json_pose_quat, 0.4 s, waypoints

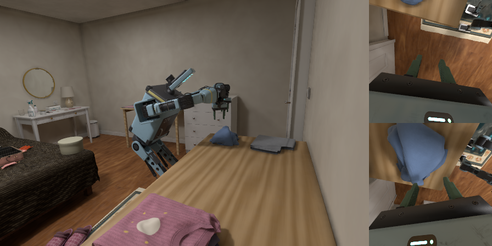R 551 33 976, -7 16 -98, -88 -48 -2, 63. L 519 331 980, 0 -6 -100, -100 0 0, 43. Base. Camera 1000 -1531 1333, -43 87 -24, 90 43 -4
{"right": {"position": [0.551, 0.033, 0.976], "rotation": [0.053, -0.857, 0.508, 0.072], "gripper": 0.063}, "left": {"position": [0.519, 0.331, 0.980], "rotation": [0.021, 0.706, -0.707, 0.021], "gripper": 0.043}, "base": [0.000, 0.000, 0.000]}

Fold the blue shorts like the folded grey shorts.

{"right": {"position": [0.561, 0.062, 0.953], "rotation": [0.075, -0.785, 0.609, 0.081]}, "left": {"position": [0.515, 0.355, 0.970], "rotation": [0.040, 0.705, -0.707, 0.040]}}
